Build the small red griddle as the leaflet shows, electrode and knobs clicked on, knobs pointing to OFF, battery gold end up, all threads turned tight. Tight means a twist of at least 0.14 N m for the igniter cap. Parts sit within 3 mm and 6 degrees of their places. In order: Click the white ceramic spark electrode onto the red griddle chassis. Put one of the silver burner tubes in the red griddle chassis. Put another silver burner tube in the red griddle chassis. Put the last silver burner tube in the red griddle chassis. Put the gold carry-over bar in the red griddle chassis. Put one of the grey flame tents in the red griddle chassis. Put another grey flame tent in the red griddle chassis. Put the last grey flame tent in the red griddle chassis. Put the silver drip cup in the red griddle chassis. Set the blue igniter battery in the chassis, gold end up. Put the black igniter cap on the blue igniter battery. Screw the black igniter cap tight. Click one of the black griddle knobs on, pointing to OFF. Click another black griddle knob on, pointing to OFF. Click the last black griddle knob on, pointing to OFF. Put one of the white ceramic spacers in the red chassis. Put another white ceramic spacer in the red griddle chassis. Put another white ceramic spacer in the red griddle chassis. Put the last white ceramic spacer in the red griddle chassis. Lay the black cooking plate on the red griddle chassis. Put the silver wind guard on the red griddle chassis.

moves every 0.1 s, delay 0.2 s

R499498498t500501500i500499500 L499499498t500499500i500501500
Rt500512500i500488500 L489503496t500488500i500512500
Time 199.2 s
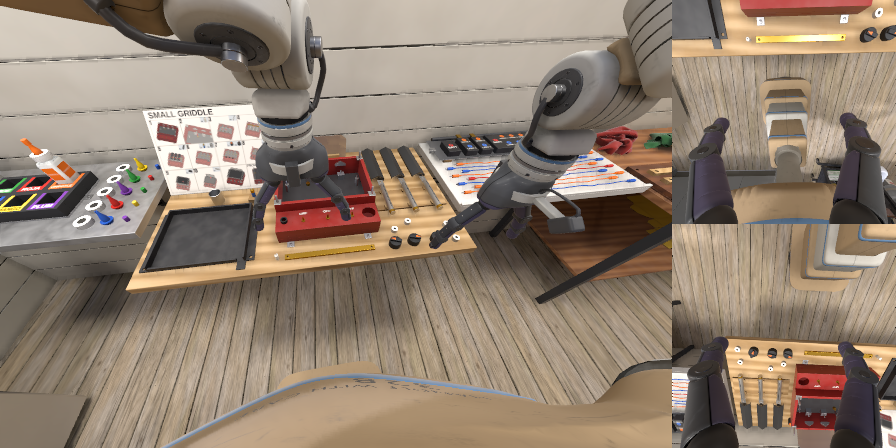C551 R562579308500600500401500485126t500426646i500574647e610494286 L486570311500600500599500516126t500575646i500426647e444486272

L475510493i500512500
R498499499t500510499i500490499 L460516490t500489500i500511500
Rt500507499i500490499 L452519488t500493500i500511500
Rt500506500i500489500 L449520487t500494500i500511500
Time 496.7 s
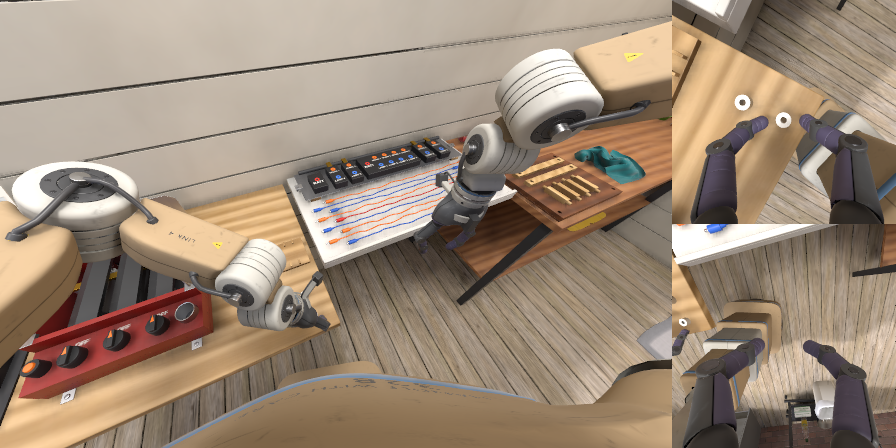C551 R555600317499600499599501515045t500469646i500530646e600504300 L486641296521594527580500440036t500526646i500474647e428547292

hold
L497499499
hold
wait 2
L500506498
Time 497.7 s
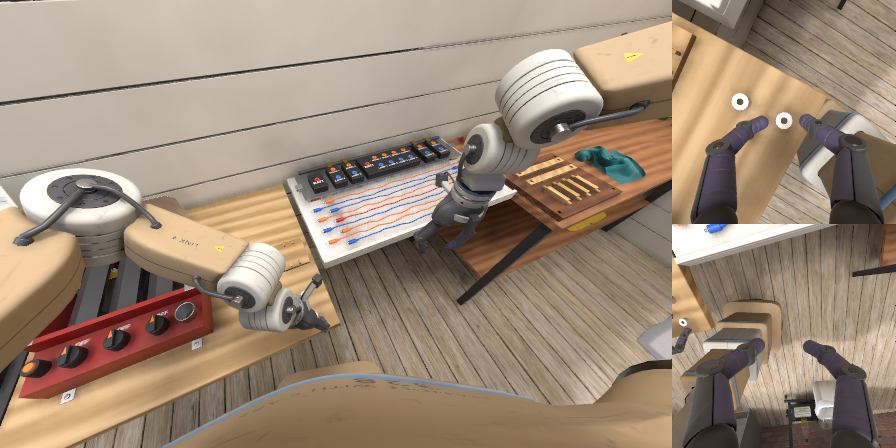C551 R555600317499600499599501515045t500469646i500530646e600504300 L486646296521594527580500440036t500526646i500474647e427550292

hold
hold
hold
Lt500495500i500505500
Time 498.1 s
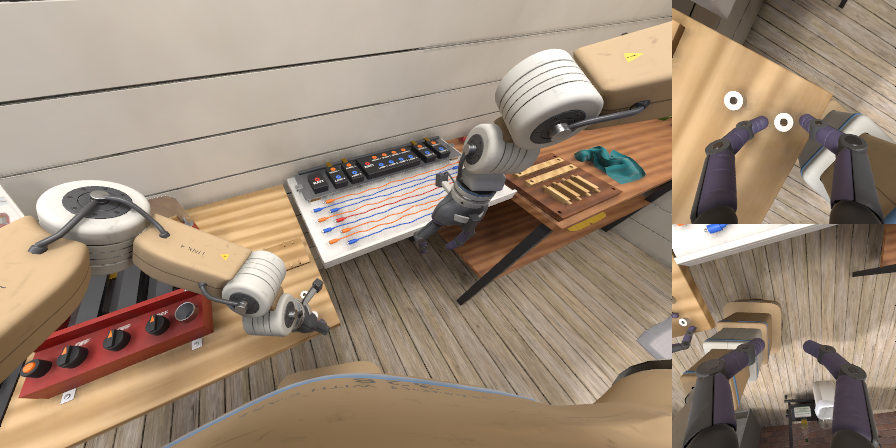C551 R555600317499600499599501515045t500469646i500530646e600504300 L486648295520594528580500440036t500526646i500474647e427552291

hold
Lt500495500
Lt500495500i500505500
Lt500495500i500505500
Lt500495500i500505500
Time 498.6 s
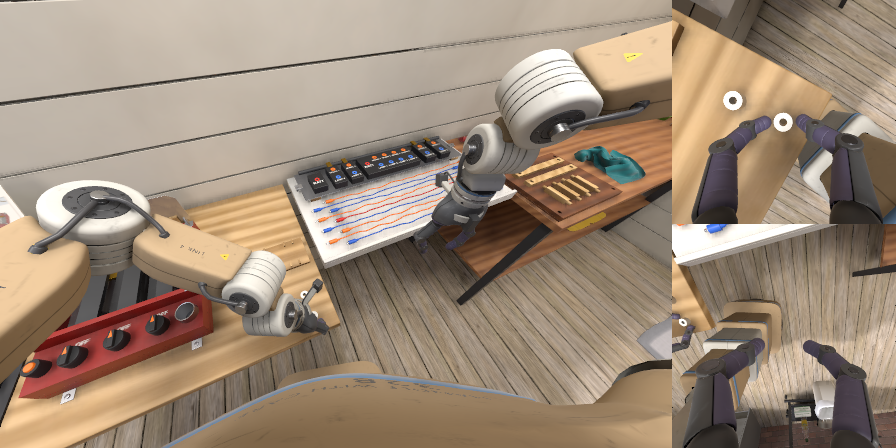C551 R555600317499600499599501515045t500469646i500530646e600504300 L486648295521594528580500440026t500521646i500478647e427553291

Lt500495500i500505500
Lt500495500i500505500
Lt500497499i500504499
Lt500491496i500513495
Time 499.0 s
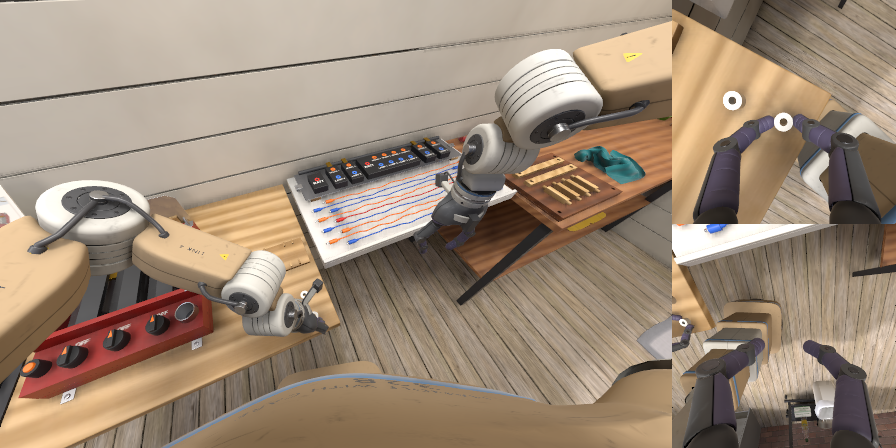C551 R555600317499600499599501515045t500469646i500530646e600504300 L486648295521594528580500440018t500517647i500482647e427552291

Lt500485493i500522490
Lt500484493i500524489
L499499499t500484493i500524489
Lt500489496i500517493
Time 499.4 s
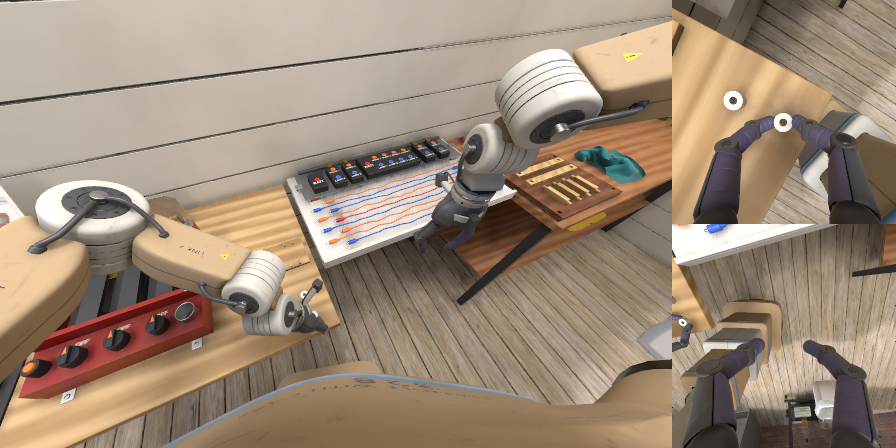C551 R555600317500600499599501515045t500469646i500530646e600504300 L486648295521594528580500440015t500515645i500484646e427553291

Lt500494498i500511496
hold
hold
L496482499
L490467500500499500500
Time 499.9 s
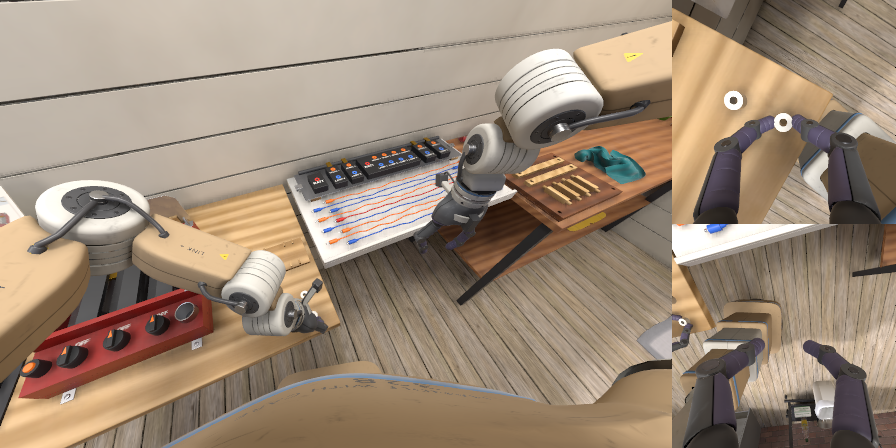C551 R555600317500600499599501515045t500469646i500530646e600504300 L486648296521594528580500440016t500516646i500483646e427552291

L475464503500495500500t500492497i500512496
L461470505500492500500t500490496i500515494
L452475506500490500500t500489495i500517493
L450477506500490500500t500487495i500519492
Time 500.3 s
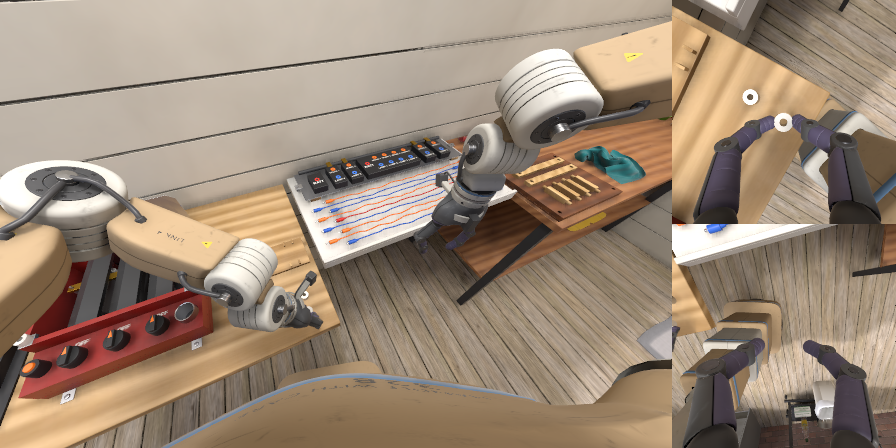C551 R555600317499600499599501515045t500469646i500530646e600504300 L479637297519594529583500444016t500516646i500483646e418542292

L449478506500490501500t500486494i500522490
L449478507500490501500t500485494i500524489
L450478507500490501500
L450478507500490500500e455478472
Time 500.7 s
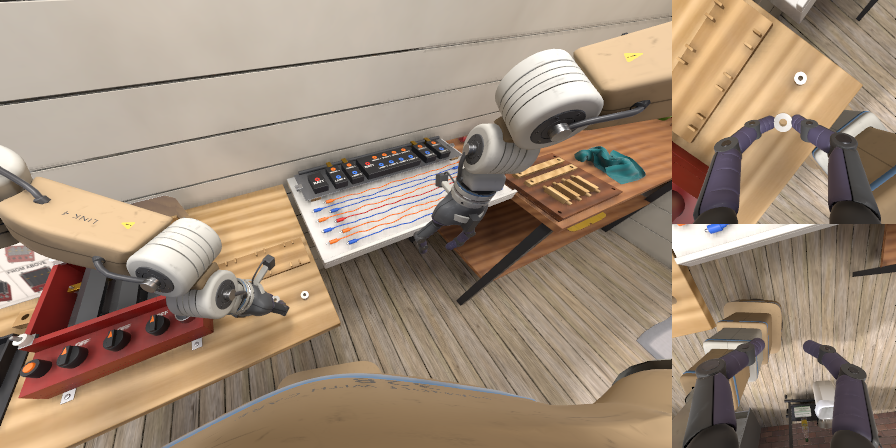C551 R556600317499600499599501515045t500469646i500530646e601504300 L456627300515594531590500457015t500515645i500484646e400534286

L450478506500490500500e457480468
L451478506500490500500t500487495i500520492
L450478507499489501500t500492497i500513495
L451479507499490501500t500494498i500511496
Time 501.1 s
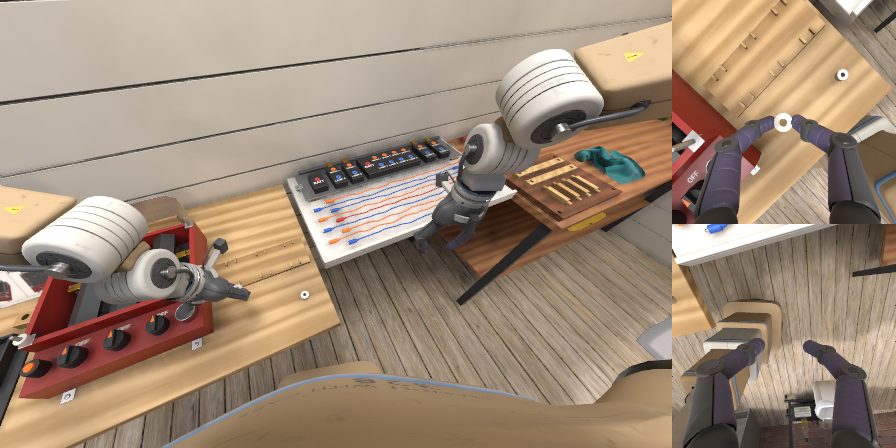C551 R556600317500600499599501515045t500469646i500530646e601505300 L436618303511594533596500471015t500515646i500484646e382526273

L450478507500490500500
L453483506500490500500
L467500504500493501500
L482515503500496501500
